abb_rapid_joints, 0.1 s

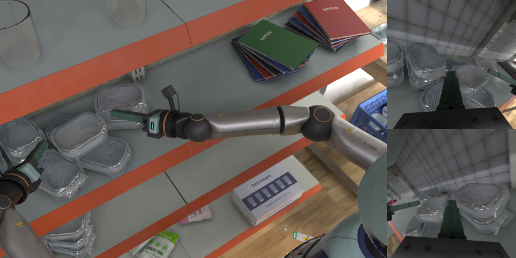R joints 95 -14 -95 50 27 -28 -74, 653 241 1121, 79 59 -17, 43 -74 -52, 0. L joints 81 59 -54 50 -61 61 -23, 653 437 1124, 77 -52 -37, -33 -82 47, 0. Torso joints 313. Camera 19 411 1847, 52 -34 -78, -54 -84 0
T_ROB_R: MoveAbsJ [95.3,-14.3,-94.6,49.9,26.8,-28.5,-74.4], vmax, fine, tool0;
T_ROB_R: g_MoveTo 0.0;
T_ROB_L: MoveAbsJ [81.2,58.7,-54.0,50.5,-61.1,61.5,-22.7], vmax, fine, tool0;
T_ROB_L: g_MoveTo 0.0;
Set_torso [312.8];

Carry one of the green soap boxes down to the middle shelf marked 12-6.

T_ROB_R: MoveAbsJ [93.1,-14.9,-94.6,49.4,23.4,-28.6,-72.6], vmax, fine, tool0;
T_ROB_L: MoveAbsJ [77.9,60.1,-53.5,53.2,-59.9,59.1,-23.6], vmax, fine, tool0;
T_ROB_L: g_MoveTo 0.8;
